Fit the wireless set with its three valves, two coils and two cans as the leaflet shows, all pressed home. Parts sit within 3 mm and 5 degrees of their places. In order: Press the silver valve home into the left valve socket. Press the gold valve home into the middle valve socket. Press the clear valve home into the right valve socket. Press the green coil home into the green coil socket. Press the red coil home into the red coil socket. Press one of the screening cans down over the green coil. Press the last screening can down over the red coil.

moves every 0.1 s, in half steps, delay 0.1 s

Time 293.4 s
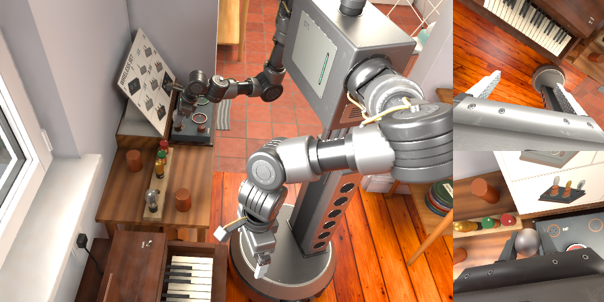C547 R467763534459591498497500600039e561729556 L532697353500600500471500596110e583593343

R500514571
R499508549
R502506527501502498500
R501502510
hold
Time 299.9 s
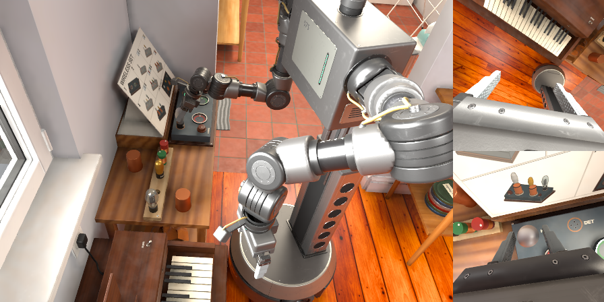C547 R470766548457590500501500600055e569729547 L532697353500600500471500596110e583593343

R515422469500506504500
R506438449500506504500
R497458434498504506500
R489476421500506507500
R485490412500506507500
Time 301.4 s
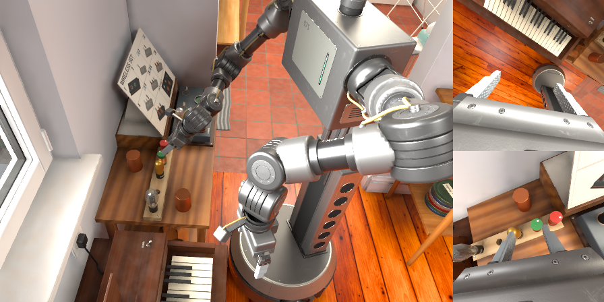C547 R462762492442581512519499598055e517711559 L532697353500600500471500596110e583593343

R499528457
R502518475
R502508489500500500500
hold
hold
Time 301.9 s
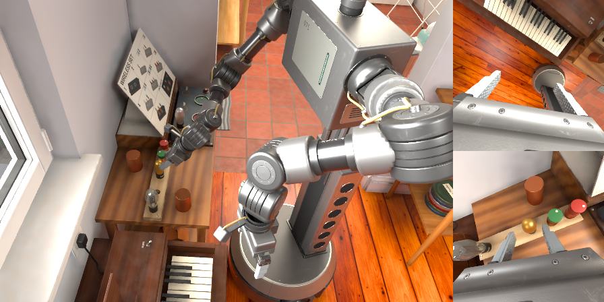C547 R461768482441580513521500598055e516712547 L532697353500600500471500596110e583593343

hold
hold
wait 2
R493512503500498500495
R484526506500492500500
R474540507498486499500
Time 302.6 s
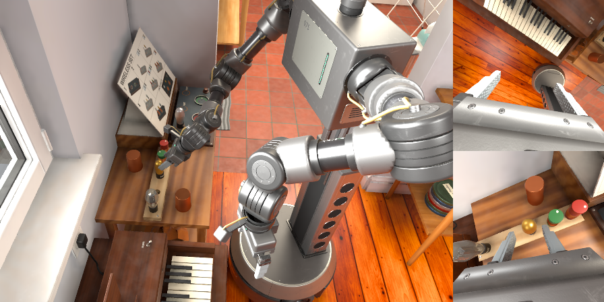C547 R460770482441580512519500598055e516712547 L532697353500600500471500596110e583593343

R470548507499482497500
R471546505500484500500
R475536503500490500500
R482526503
R487518501
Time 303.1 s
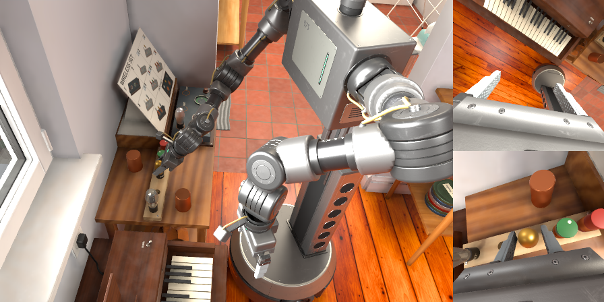C547 R453780483441580505508500600050e519714547 L532697353500600500471500596110e583593343

hold
hold
R500500500
hold
R500500500500500500478
hold
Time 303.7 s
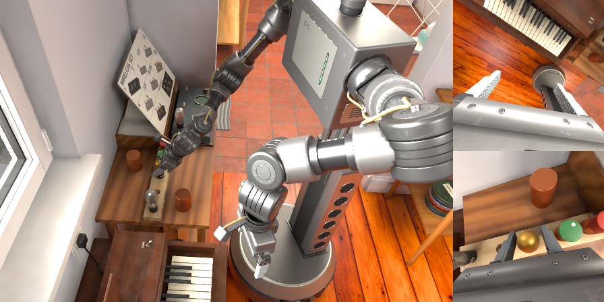C547 R452782483441580505508500600050e519714546 L532697353500600500471500596110e583593343

hold
hold
R500498500
R500484500
R501466503
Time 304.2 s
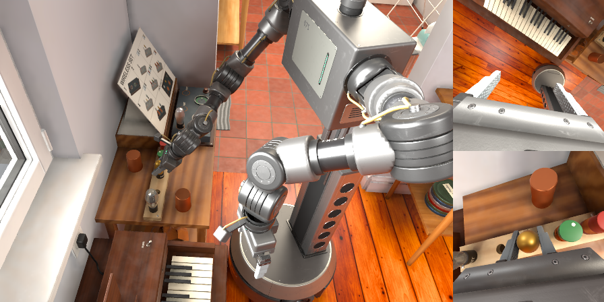C547 R452782483441581505508500600036e519714546 L532697353500600500471500596110e583593343

R506446509500500500490
R517432518500498500500
R537430538500492500500
R555436559500488500500
R566450575500484500500
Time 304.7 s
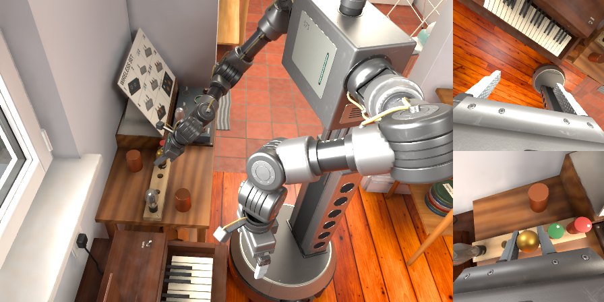C547 R456768487441581503505500600035e519713556 L531697353500600500471500596110e583593343

R570462583500480500500
R569474589500480500500
R562482592500480500500e549476620
R557490596500478500500e557472618
R551496599500478500500e568468613
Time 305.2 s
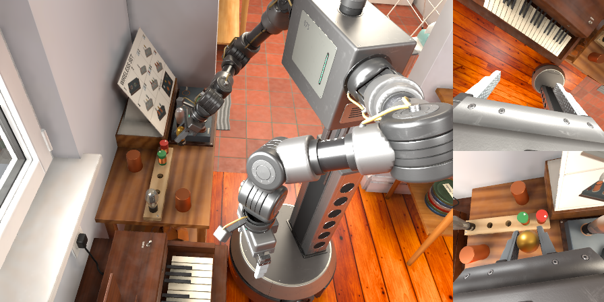C547 R473758509441581493488500599035e529710587 L532697353500600500471500596110e583593343

R544504605500480500500e569456611
R531508608500480500500e547430608
R515512610500480500500e525414602
R504516609500480500500e515406591
R490520608500480500500
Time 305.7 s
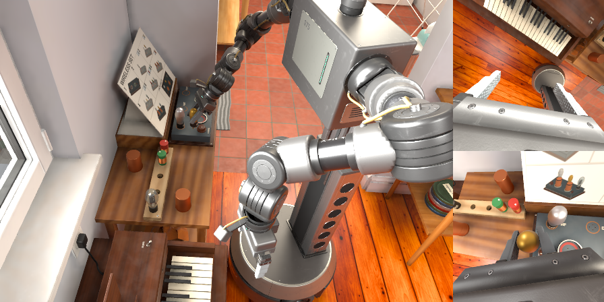C547 R482759536443580482470500595035e542696616 L532697353500600500471500596110e583593343

R480520606500478500500
R466522602500480500500
R455520600500482500500
R452518586500486500500
R454516572500490500500
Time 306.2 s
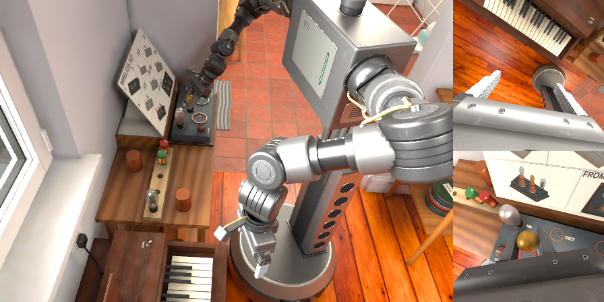C547 R475765564447580472453500588035e542675630 L532697353500600500471500596110e583593343

R467512548
R478506531
R489502514
hold
hold
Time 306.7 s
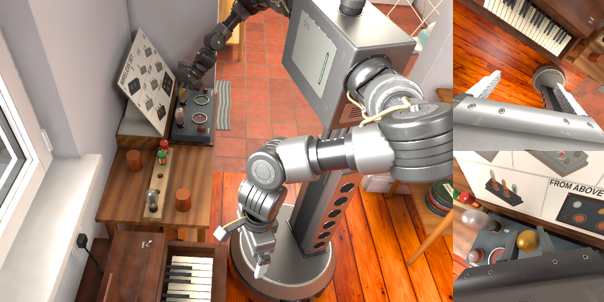C547 R467767576449580469449500586035e541673630 L532697353500600500471500596110e583593343

hold
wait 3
R502502501
R502506501
R502510501
R500512500
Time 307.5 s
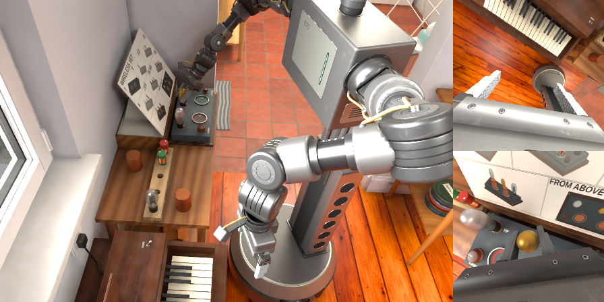C547 R467768576449580470449500586035e541673630 L532697353500600500471500596110e583593343

R501512498
R501510498
R500510500
R500510500
R500510500
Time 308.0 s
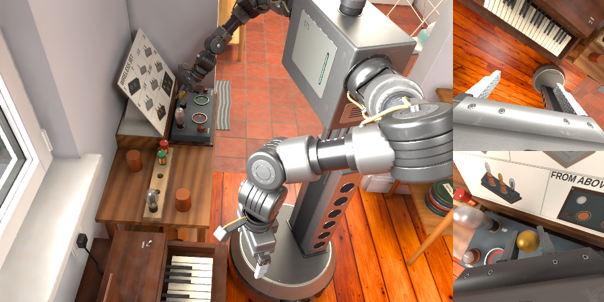C547 R467771576449580470449500586035e541676629 L532697353500600500471500596110e583593343

R500512500
R500512500
R502514501
R503516502
R503518502
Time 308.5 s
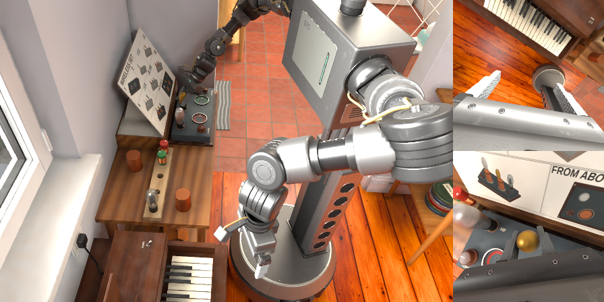C547 R467773576449580469449500586035e541678628 L532697353500600500471500596110e583593343

R506520502
R506524502
R505528503
R503526502
R505530503
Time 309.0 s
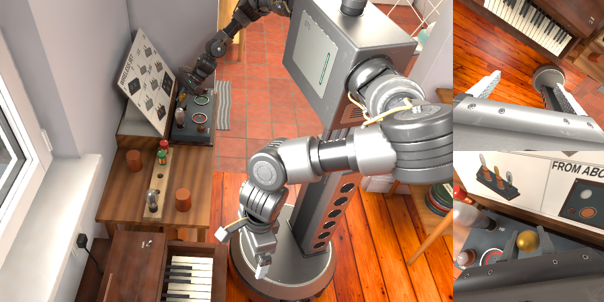C547 R468775576448580469449500586035e542679628 L532697352500600500471500596110e583593343

R508534503
R508538503
R495506504500500500500
hold
hold
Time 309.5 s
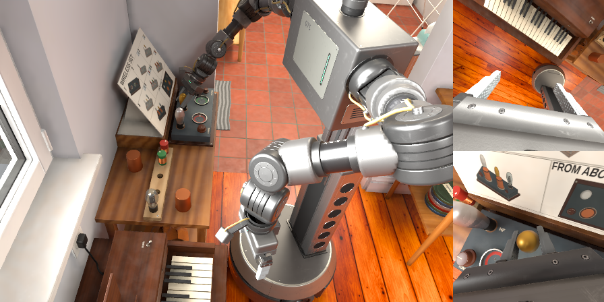C547 R467775576447579469449500586035e542679627 L532698352500600500471500596110e583593343

hold
hold
hold
R498504503
R498500503
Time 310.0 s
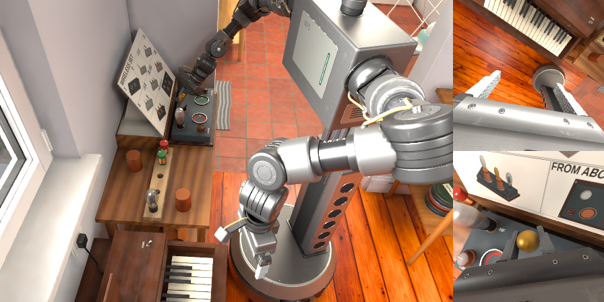C547 R467775576448579468449500586035e542679628 L532697352500600500471500596110e583593343

R498494503 L499500502
hold
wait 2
R501498498500500500500
hold
hold
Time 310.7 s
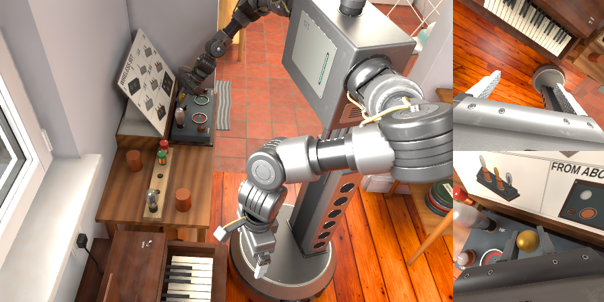C547 R467775576448579468449501586035e542679628 L532697353500600500471500596110e583593343

hold
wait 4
R500500500500500500532
hold
hold
hold
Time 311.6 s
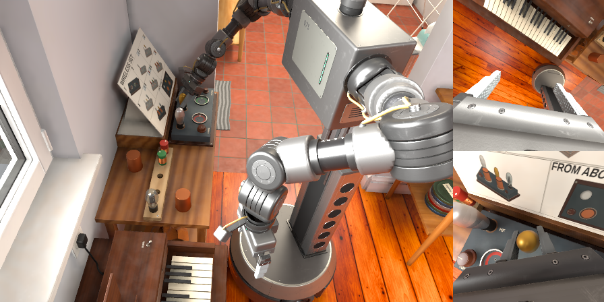C547 R467775576448579469449500586042e542679628 L532697353500600500471500596110e583593343

hold
R502500501
R503496502
R506482506
R511464509
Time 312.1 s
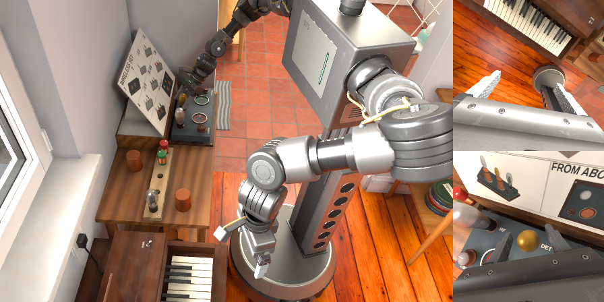C547 R468774576448579468449501586067e542679628 L532697353500600500471500596110e583593343

R520444510
R528430501
R524428470
R515432436500498500500
R505450411500496500500
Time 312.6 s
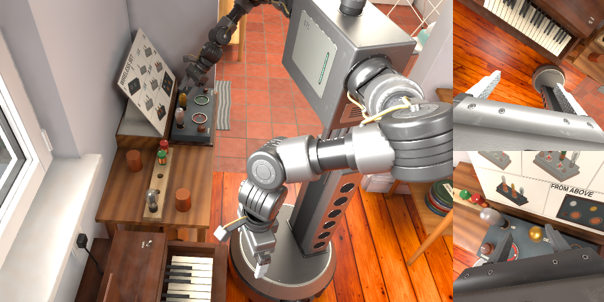C547 R473758574448579469449500586067e542665634 L532697353500600500471500596110e583593343

R496466400501496498500
R493482393501496498500
R490490394500496500500
R491500392500496500500
R489504391500496500500
